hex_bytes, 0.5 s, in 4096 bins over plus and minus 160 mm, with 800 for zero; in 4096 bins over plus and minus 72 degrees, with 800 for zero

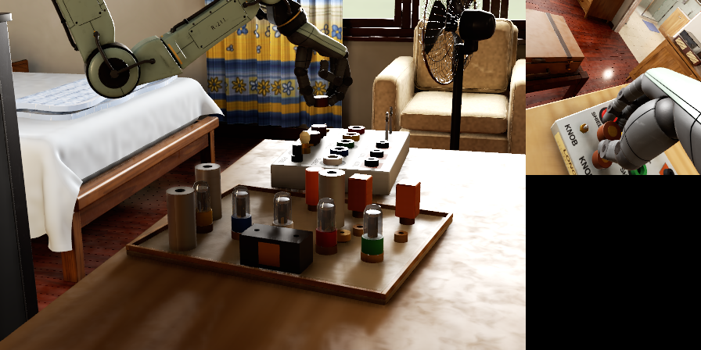R 117 304 1610, -1 100 -1, 96 1 29, 22, tips 20 34 148, 31 76 150, 8 75 150, -13 51 67. Camera 433, -1 28 96, 100 2 0

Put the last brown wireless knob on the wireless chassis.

8FC8EC9C77FA8017C5EEB800800800800800800800800800800800800
